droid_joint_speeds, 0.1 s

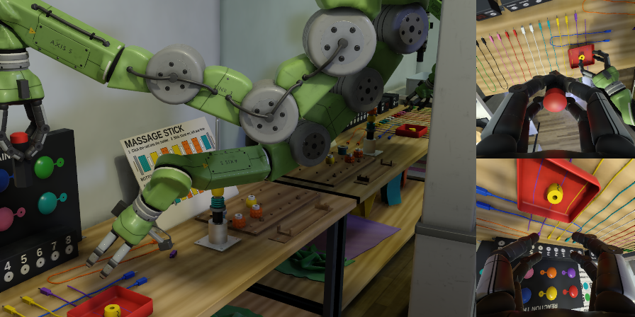R joints -55 40 -2 52 135 71 115, 540 302 863, 59 19 -78, -31 95 0, 50, tips 18 -33 147, 18 33 147, -18 33 147, -18 -32 146. L joints 27 43 57 17 109 161 152, 586 451 1135, 0 -1 -100, -33 -94 0, 0, tips 18 7 146, 18 -7 146, -18 -9 145, -18 6 145. Torso joints 751. Base. Camera -235 1155 1414, 45 -85 -28, -88 -47 0

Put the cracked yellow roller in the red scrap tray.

[0.00, 0.01, -0.01, -0.01, 0.00, -0.01, 0.02, 0.60, 0.000, 0.000, 0.000, 0.000, 0.000, 0.000, 0.000, 0.000, 0.000, 0.000, 0.000, 0.000, -0.01, 0.01, -0.04, 0.03, 0.00, 0.00, 0.01, 1.00, 0.000, 0.000, 0.000, 0.000, 0.000, 0.000, 0.000, 0.000, 0.000, 0.000, 0.000, 0.000, 0.094, 0.000, 0.000, 0.00]
